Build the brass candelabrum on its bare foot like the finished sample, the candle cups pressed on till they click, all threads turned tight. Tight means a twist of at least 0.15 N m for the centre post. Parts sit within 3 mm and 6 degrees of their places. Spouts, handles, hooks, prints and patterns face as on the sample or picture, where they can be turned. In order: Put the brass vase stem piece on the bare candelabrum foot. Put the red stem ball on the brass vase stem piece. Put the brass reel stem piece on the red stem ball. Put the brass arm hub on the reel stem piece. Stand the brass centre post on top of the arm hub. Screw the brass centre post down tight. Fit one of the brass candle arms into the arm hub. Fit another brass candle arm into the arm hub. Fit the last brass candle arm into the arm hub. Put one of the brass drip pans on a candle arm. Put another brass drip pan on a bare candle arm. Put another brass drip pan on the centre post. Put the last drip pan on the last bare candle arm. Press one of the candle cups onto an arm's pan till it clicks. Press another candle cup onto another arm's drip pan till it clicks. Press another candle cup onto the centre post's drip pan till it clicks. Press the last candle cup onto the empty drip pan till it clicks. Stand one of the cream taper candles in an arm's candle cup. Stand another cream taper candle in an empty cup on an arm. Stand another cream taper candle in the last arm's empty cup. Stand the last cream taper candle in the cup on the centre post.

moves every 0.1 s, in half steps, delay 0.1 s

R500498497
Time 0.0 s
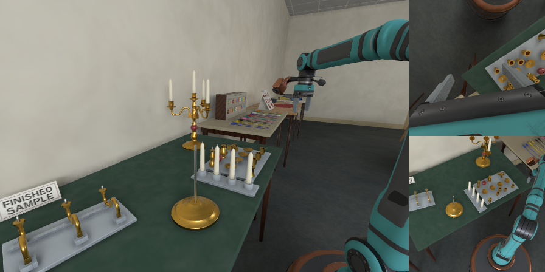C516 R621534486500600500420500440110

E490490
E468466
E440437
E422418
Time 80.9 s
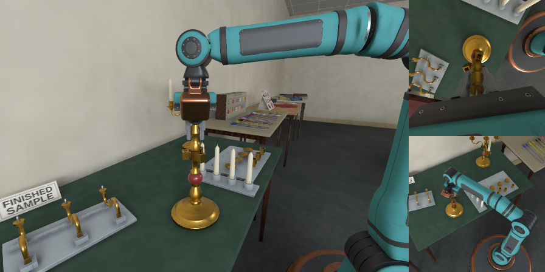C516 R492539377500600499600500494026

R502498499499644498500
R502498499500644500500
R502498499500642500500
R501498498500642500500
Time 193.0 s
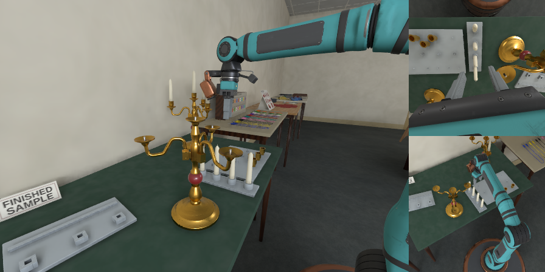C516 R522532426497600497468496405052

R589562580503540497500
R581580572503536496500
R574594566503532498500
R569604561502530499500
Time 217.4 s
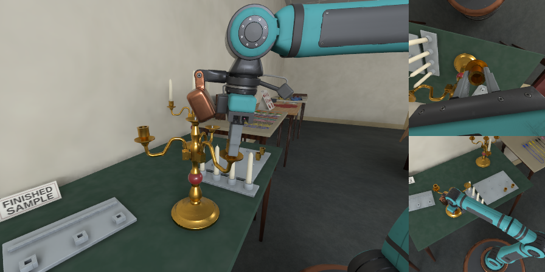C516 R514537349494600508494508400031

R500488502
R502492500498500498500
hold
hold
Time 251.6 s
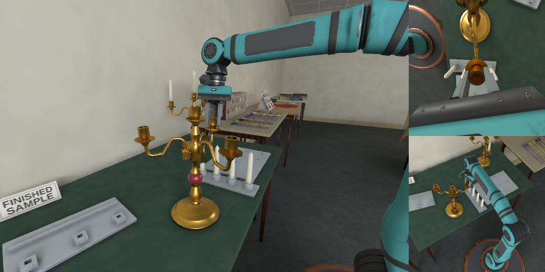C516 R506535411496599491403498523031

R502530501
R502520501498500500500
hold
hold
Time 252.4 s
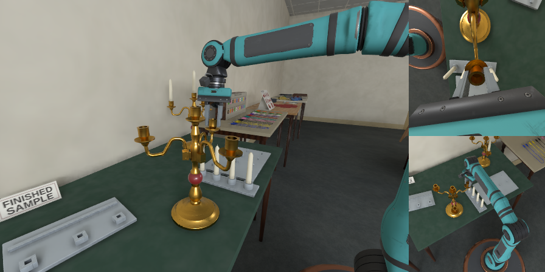C516 R505537411496599491403498523031

R501486494
hold
R503492497502500500500
hold
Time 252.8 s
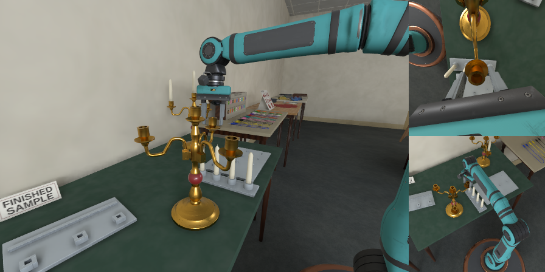C516 R505535410498600494403499523050

hold
hold
R502470501
R504450507496502501500
R512460526486510503500
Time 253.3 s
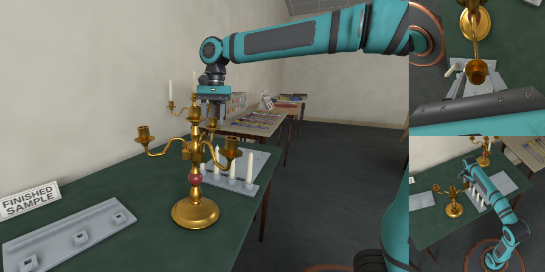C516 R505534410498600495403499523050

R521494544477518506500
R526532562468526510500
R529554567466528512492
R530572566464528514500
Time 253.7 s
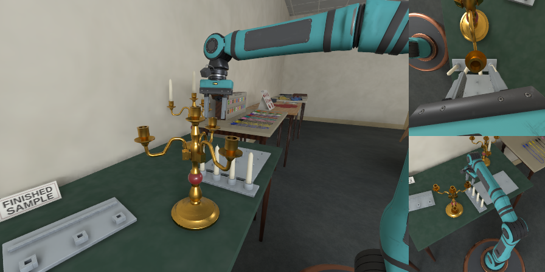C516 R508531416494599485405499531050

R529586562467526514500
R524602553470524512500
R519612546475522512500
R515620535480518510500
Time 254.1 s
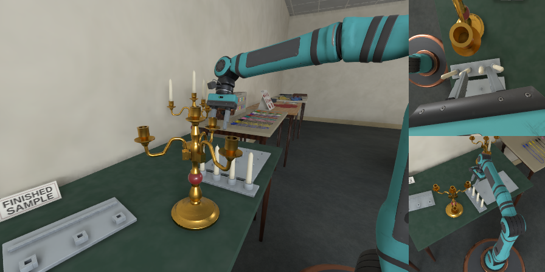C516 R512545426483593467411500545042

R513620527484514509500
R511604519488512507500
R508580514491508505500
R505550508495506503500
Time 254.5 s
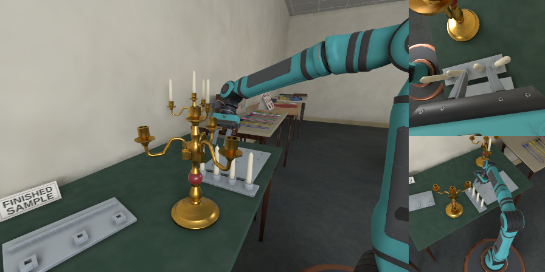C516 R514564432475588459415500553042

hold
hold
hold
hold
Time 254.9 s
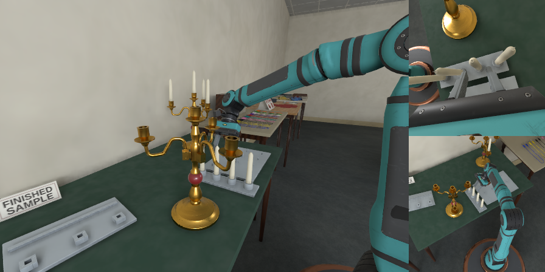C516 R514571433473587458417500555042

hold
hold
R499498498
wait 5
R496516491
R491534479
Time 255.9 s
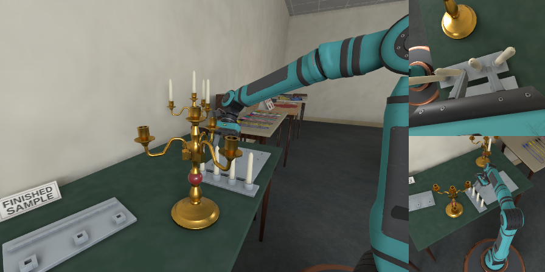C516 R514571433473587458417501555042

R487550473
R484552472
R486544476
R490536481
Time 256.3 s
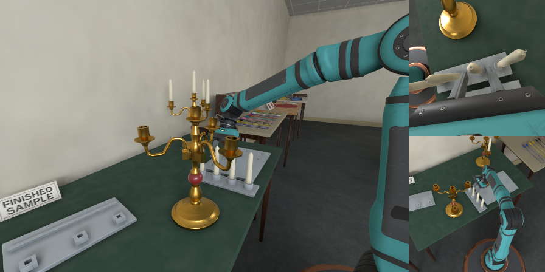C516 R512577430473587458417501555042

R494520487
hold
R501502497
hold
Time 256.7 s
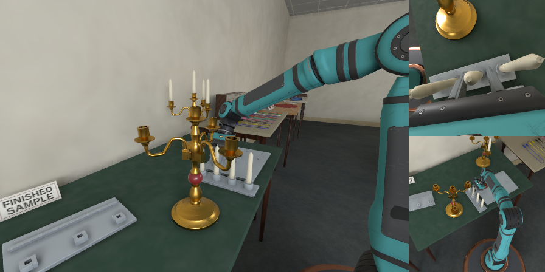C516 R511582427473587458417501555042

R502498499501500502492
hold
R502498499500500500492
hold
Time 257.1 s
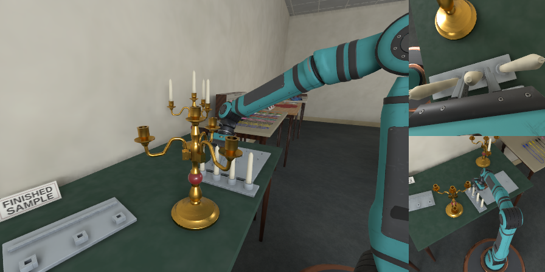C516 R511582427472587458417500555034

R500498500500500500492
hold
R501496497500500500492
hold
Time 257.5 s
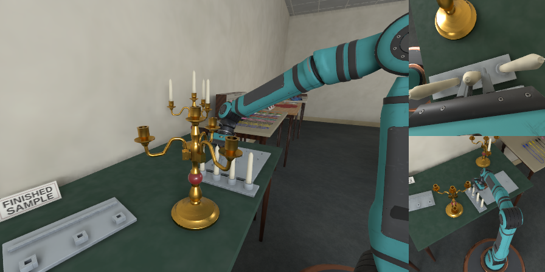C516 R511582427472587458417500555019

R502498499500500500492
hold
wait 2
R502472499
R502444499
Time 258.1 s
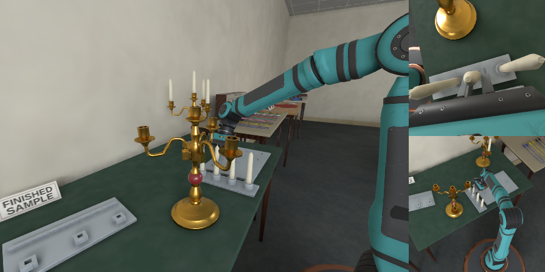C516 R511582427473587458417500555018

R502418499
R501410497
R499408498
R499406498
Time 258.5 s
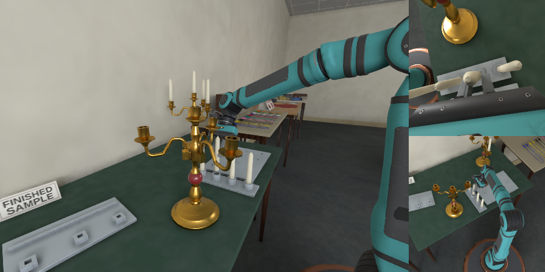C516 R511571427473587458417500555019

R496406501
R491400504
R479388509
R468376514
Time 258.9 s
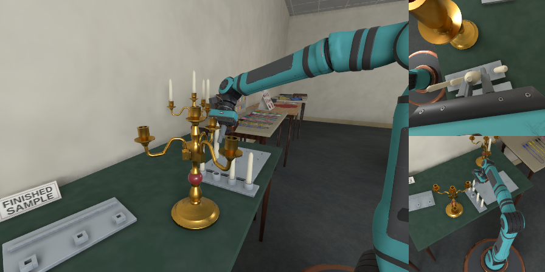C516 R510555428473587458417500555018

R459366518
R453362519
R448360513
R443362504500500500500
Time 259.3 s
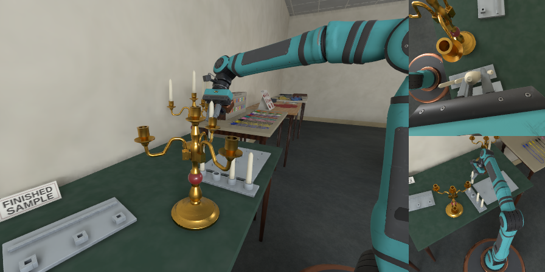C516 R503534431473587459417500555018

R436372483499500498500
R426384460
R417408430
R415432408
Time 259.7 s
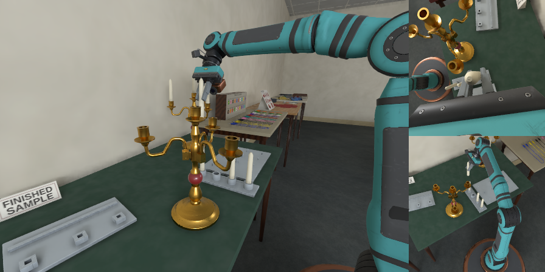C516 R492514428474587459417501555018

R416458388499500498500
R419476378
R422490374
R423496373
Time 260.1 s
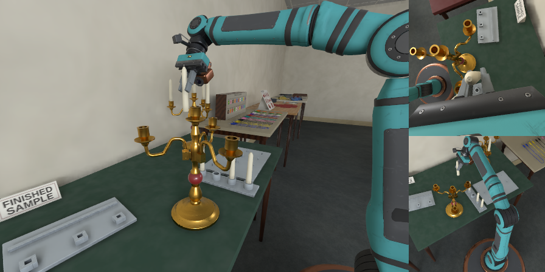C516 R478507411475587459417502555018

R423498373499500498500
R424498371
R424500371
R426500374
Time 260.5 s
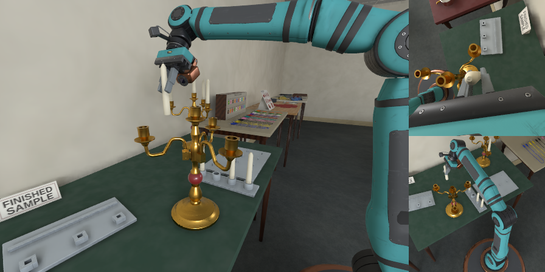C516 R466507390476588458417503555018

R437498391
R450498413497500499500
R470496448
hold
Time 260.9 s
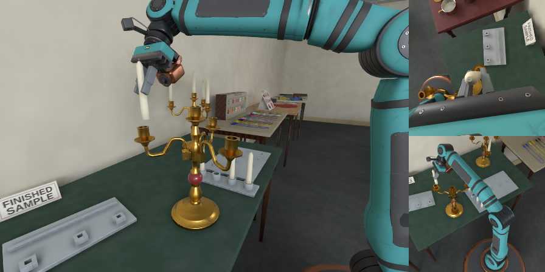C516 R455507373476588458417504555018

R497498492
hold
R503498498
hold
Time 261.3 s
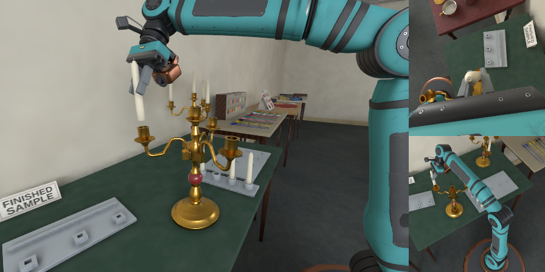C516 R454507371477587457417505555018

hold
hold
R506496501
hold
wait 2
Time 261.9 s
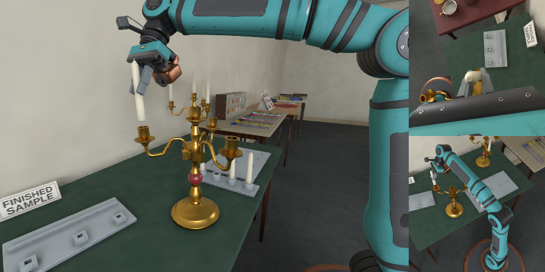C516 R454507371477587457417505555018

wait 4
R503512498502496499500
R503526498503494498500
R504534499
R503530501
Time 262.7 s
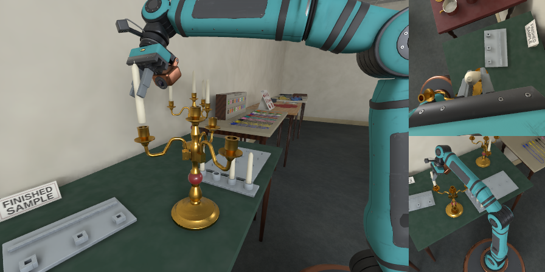C516 R454510371478588458416505553018

R506524501
R504520500
hold
R504508500
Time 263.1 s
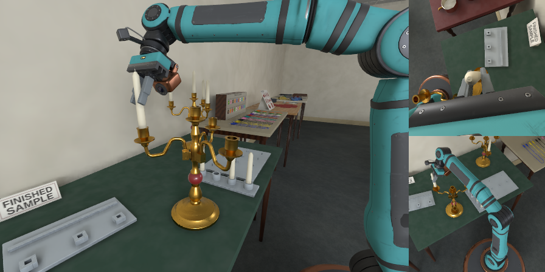C516 R454514371478588458415504553018

hold
hold
hold
R503510501502500496500
R502518499501500494500
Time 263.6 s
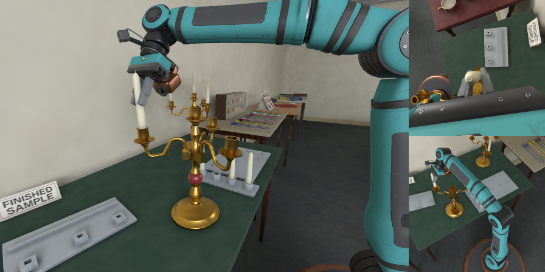C516 R454514371478588458415504553018

R500526500502500492500
R499530498
R499530498502500492500
R499528498
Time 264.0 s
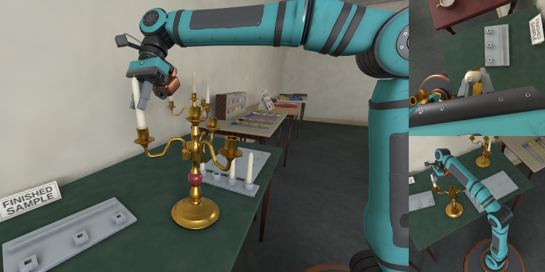C516 R454517371480589458415506553018

R499522498501500494500
hold
hold
hold
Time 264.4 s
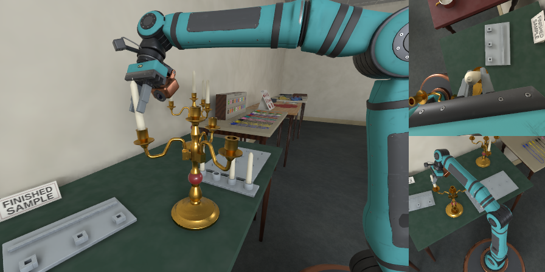C516 R453519371482589459416507553018

hold
R510502501499500503500
R517492501500500507524
R517490501499500510500
R513486499
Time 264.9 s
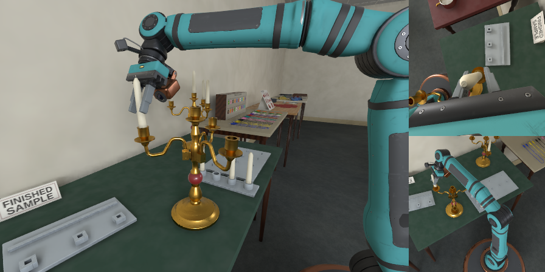C516 R454519371480589458415506553041

hold
hold
hold
R510468512
R521444529
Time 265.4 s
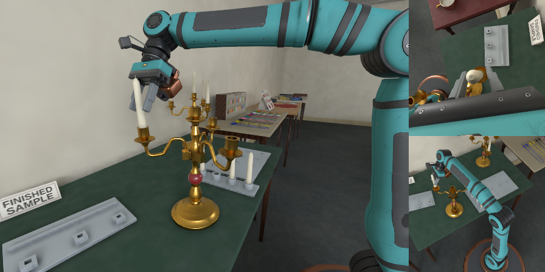C516 R455518371478588458415504553042

R546440558500498500500
R570460581500496500500
R589488597501494502500
R599508603499494503500
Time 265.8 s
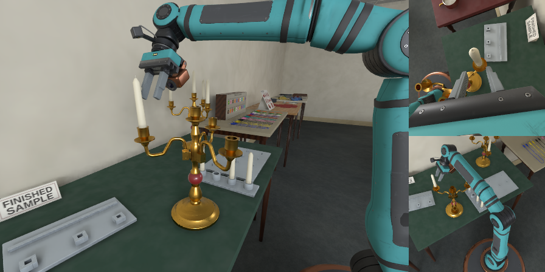C516 R462510380479588458415504552042

R601520605499494503500
R603526607499494503500
R604526606501494502500
R604526606501494502500
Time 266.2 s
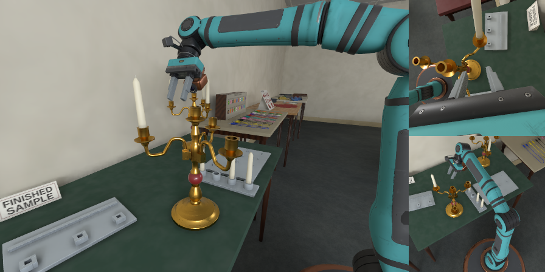C516 R478513398478587457413503549042

R602526605500494500500
R603528605501494502500
R604538601501494502500
R605548592501494502500
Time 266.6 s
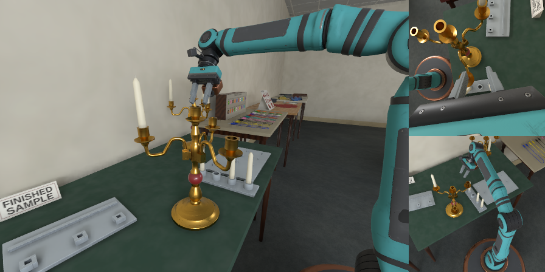C516 R494518415479587456411502546042

R604566579500494500500
R600584564500494500500
R591604544500494500500
R583618524501494502500
